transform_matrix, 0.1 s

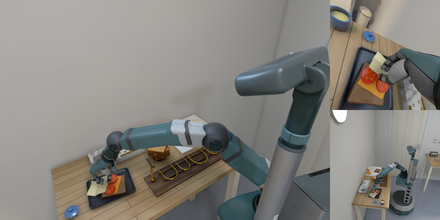R 334 631 47, 2 -13 -99, 32 94 -12, 15, tips 16 34 122, 21 62 124, 4 66 124. Camera -306 504 731, 84 -20 -50, -26 -96 -4
matrix: -0.947 0.320 0.020 0.334 0.315 0.940 -0.132 0.631 -0.061 -0.119 -0.991 0.047; gripper: 0.015; thumb: 0.016 0.034 0.122; index: 0.021 0.062 0.124; middle: 0.004 0.066 0.124

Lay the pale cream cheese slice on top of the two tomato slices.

matrix: -0.947 0.320 0.022 0.335 0.314 0.941 -0.128 0.632 -0.062 -0.114 -0.992 0.046; gripper: 0.026; thumb: 0.015 0.026 0.125; index: 0.021 0.067 0.126; middle: 0.004 0.068 0.126
